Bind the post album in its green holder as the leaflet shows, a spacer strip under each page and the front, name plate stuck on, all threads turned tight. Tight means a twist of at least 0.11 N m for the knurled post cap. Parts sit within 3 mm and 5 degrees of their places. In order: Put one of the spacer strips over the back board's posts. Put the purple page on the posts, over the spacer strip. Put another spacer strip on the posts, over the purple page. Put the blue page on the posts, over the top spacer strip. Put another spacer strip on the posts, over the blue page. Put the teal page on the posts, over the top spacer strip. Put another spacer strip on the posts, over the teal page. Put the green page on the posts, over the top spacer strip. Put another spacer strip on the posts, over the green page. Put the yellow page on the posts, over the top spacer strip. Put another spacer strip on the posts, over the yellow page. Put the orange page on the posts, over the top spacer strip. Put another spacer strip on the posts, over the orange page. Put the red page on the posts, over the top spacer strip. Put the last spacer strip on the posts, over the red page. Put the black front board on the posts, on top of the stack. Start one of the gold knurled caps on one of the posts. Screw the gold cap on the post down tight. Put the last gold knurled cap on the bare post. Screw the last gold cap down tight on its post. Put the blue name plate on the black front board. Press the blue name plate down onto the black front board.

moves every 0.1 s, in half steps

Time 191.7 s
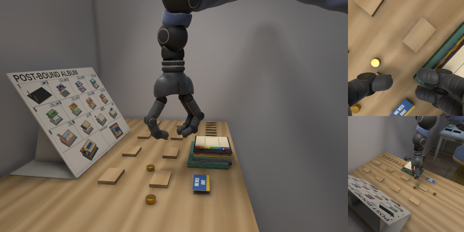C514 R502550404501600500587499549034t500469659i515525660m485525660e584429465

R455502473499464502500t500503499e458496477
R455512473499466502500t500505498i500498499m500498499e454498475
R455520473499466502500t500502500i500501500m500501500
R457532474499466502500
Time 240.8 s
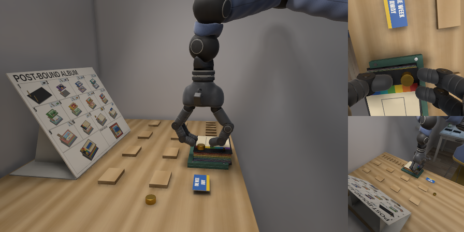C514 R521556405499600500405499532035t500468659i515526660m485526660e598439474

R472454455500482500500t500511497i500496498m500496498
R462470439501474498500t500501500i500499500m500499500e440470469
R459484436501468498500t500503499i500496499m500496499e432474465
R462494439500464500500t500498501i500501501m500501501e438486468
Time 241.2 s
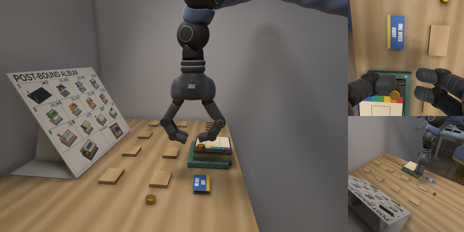C514 R513550392500600500401500511026t500475657i515523659m485523659e586432467

R464496444500464500500t500499501e444492473
R466496448499464502500e449494473
R469498447499464502500e450494471
R469498447500464500500i500501500
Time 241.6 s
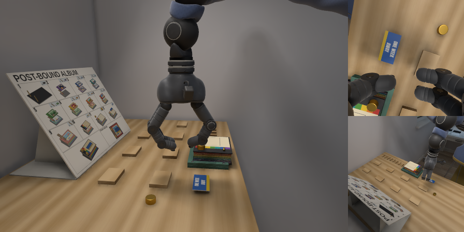C514 R506550381500600500401500484028t500474659i515524660m485524660e573429460

R468498449500466500500
R466498448500466500500
R467502446499464502500
R466508443499464502500e448500464
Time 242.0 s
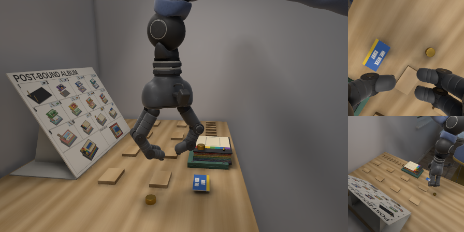C514 R498550370500600500409500458029t500473659i515525660m485524660e562429452

R465518445500466500500e445504462
R466534448500468500500e442518463
R470548454500474500500e445530471
R480548467499484502500e460532482
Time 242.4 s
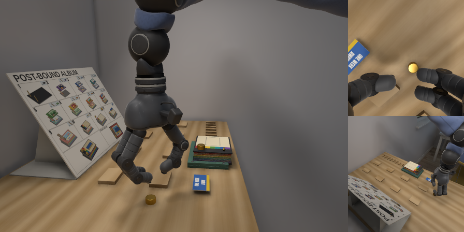C514 R491559360501600500420501440029t500473659i515525660m485524660e549431443

R490540478
R498522490
R500506496
hold
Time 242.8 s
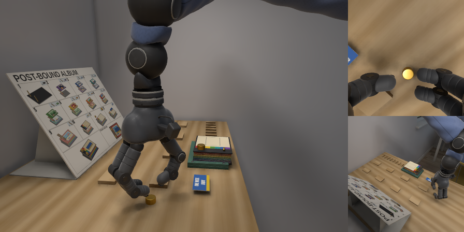C514 R490563358500600500421500439029t500473659i515525660m485524660e545435442

hold
hold
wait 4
R502512496
R502524496501500498500
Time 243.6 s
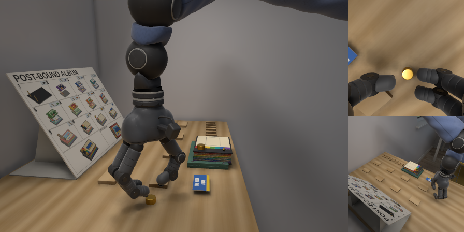C514 R490564358500600500421500439029t500473659i515525660m485524660e544435442

R500530496
R500528496
R503522497
R503516499
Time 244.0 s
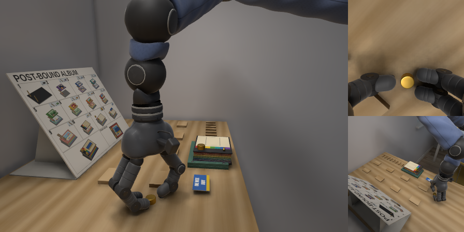C514 R490571358501600500421501439029t500473659i515525660m485524660e542440442

R501506498
Rm500501501
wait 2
Rt500505500i500496501m500496501
hold
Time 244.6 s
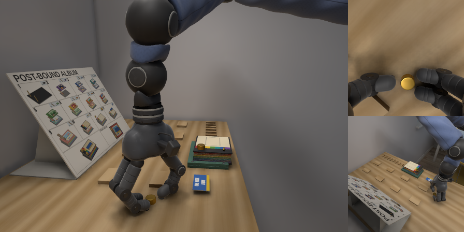C514 R490571358500600500421500439028t500474658i515524659m485524659e542441442

Ri500496501m500496501
Rt500503500i500496500m500496500
Rt500503500i500496500m500496500
Ri500496500m500496500
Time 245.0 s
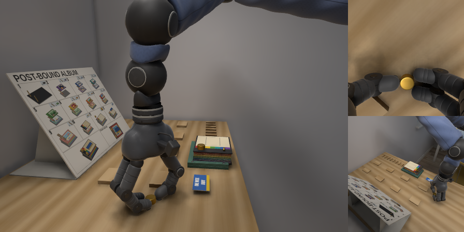C514 R490571358500600500421500439018t500479658i515519659m485519659e542441442

Rt500503501i500496501m500496501
Rt500503501i500496501m500496501
Rt500503501i500496501m500496501
Rt500499500i500501500m500501500
Rt500501498i500499499m500499499
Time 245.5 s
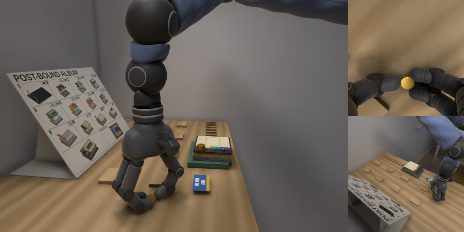C514 R490571358500600500421500439012t500481659i515516660m485516660e542441442

Rt500504497i500497498m500498498
Rt500505498m500496499
hold
R503496499i500496499e502496501
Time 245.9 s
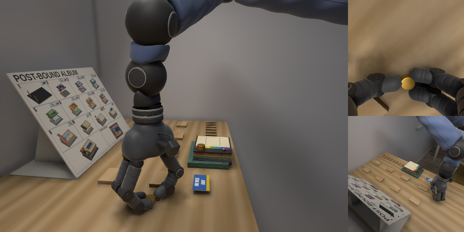C514 R490571358500600500421500439010t500482657i515516659m485515659e542441442

R503486499t500504498m500496499e504490500
R502470496i500495498e510482502
R500454496t500505498m500495498e514474502
R504446500500490500500e522468505
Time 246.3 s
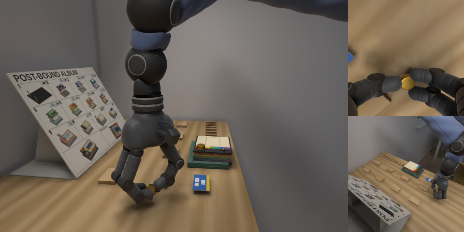C514 R490565358500600500421500439010t500483658i515515659m485515659e543436441

R514444508500472500500e531464509
R522452519500458500500e538466517
R529464524500454500500e542474523
R532480527499454497500e540484524
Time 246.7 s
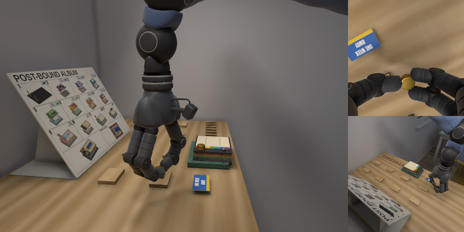C514 R495556363500600500443500418010t500483658i515515659m485515660e551429445

R532488527501454498500e537490525
R532492525500452500500e536492523
R531496525500452500500
R529496524501454498500
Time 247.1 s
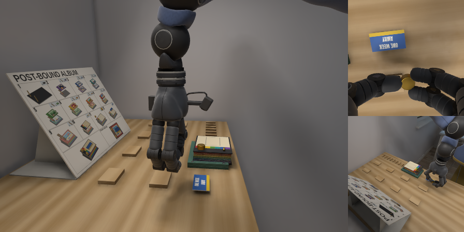C514 R502555369500600500475500403010t500483658i515515659m485515660e559426449

R529498524501454498500
R529498524500454500500e534498522
R529498524500454500500e536496523
R529496524500454500500e535498520
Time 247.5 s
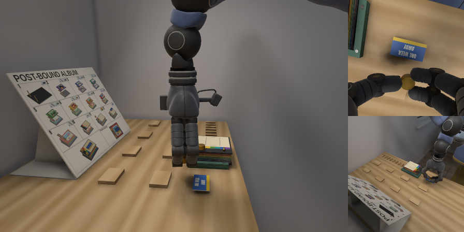C514 R507555374500600500505500400010t500483658i515515659m485515660e566425454

R529496524501454498500e536498523
R529498524501454498500e533500519
R529498524500454500500e537502521
R529498524500452500500e540502524
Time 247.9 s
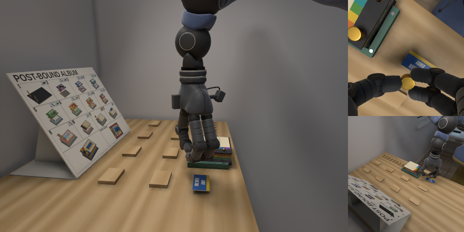C514 R514555380500600500543500410010t500483658i515515659m485515660e574424458

R531496525500452500500e539502522
R531498525500454500500e540504522
R532498525500454500500e542506523
R534498526501454498500e544506524
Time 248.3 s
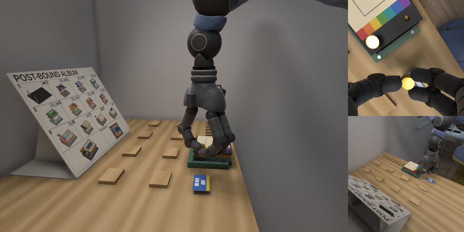C514 R520555386500600500568500427010t500483658i515515659m485515660e582424462

R537496530501454498500e551506527
R540496533500456500500e558508526
R543496537500462500500e566510529
R540498533500474500500e560514527
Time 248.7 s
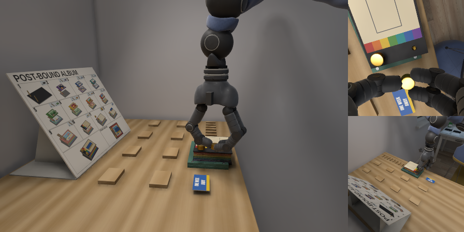C514 R529555394500600500589500455010t500483658i515515659m485515660e594426467

R533498528501488498500e550514525
R524498520e536512518
Re516504507
hold
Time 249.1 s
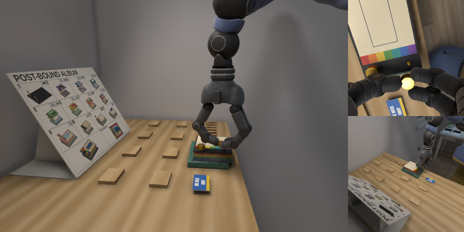C514 R533555398501600500591499458010t500483658i515515659m485515660e601427470

Rt500504499i500495498
hold
R505498504
R512502516
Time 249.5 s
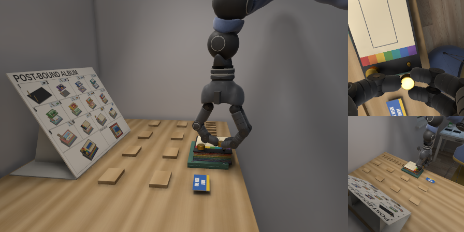C514 R533555399501600500590499457010t500482658i515515660m485514660e602427470

R514504522
R513504521
R508502512
R503504503
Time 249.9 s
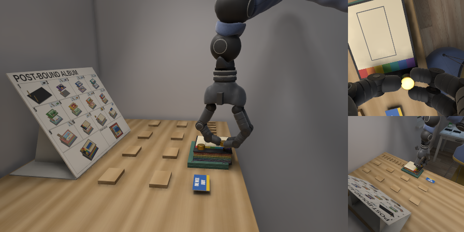C514 R536557403501600500590499457010t500482658i515515660m485514660e607429473

R501504498502498501500
R502504496
R502504496
R501504498
